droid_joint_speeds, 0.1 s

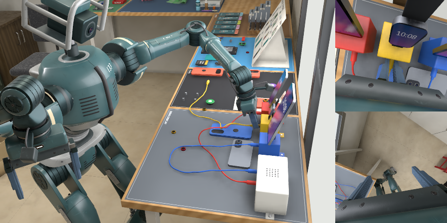R joints 149 70 -119 95 -69 115 -125, 375 -420 314, 0 -1 -100, -50 -86 1, 110. L joints 108 61 -122 95 -98 63 -124, 526 381 44, 28 10 -95, 33 -95 0, 12. Torso joints 330. Base. Camera 936 -747 818, -51 69 -51, 83 55 -7

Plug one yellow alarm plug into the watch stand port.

[0.00, 0.00, 0.00, 0.00, 0.00, 0.00, 0.00, 0.00, -0.01, 0.00, 0.00, -0.01, 0.00, -0.01, -0.01, 0.75, 0.000, 0.000, 0.000, 0.00]
